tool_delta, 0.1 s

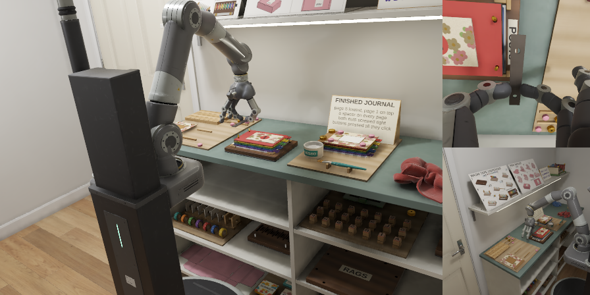R 44 525 1600, -1 100 2, -79 -2 62, 12, tips 0 -20 158, 30 101 173, 0 16 160, -30 101 173. Base. Camera 1435, -4 37 93, 99 11 0

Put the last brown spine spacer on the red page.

R528474507501501500488t500503498i500500500m500495497r500500500 B500500500
